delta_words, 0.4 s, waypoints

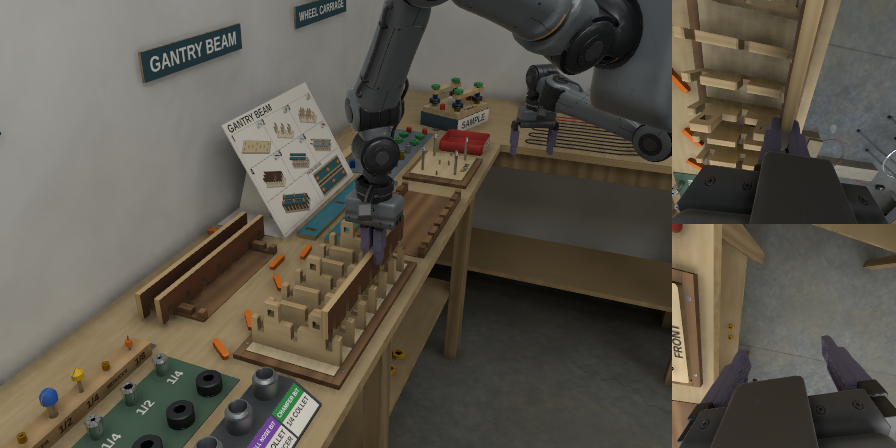R 555 621 1656, 0 100 0, 100 0 1, 94. L 64 579 993, 0 100 0, 91 0 -41, 11. Base. Camera 1551, 0 46 89, 100 1 0

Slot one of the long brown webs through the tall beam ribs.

R right 0 L left 2 down 17 away 3 tipaway 0 close 11 B500500500
